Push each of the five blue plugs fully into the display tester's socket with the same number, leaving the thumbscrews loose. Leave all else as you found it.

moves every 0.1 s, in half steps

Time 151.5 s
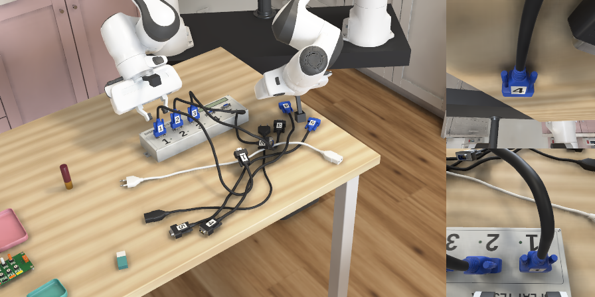C539 R443743591540571442418499443039e394644699 L531748620482573566404500474047e600657676

R538504523
R537506514
R532506501
R524506488
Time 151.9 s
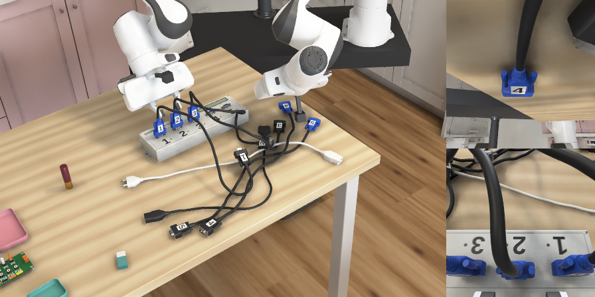C539 R451744595540570442418500443039e394646697 L531748621482573566404500474047e599657676

R517506478
R514504480
R509502486
R506502489
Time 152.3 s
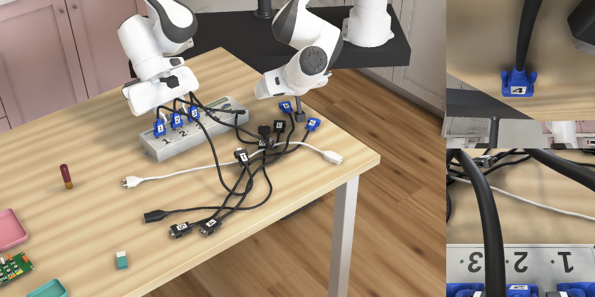C539 R454745591540571442418500443039e397647694 L531748621482573566404500474047e599657676

R507502494
hold
hold
R500500500500500500461
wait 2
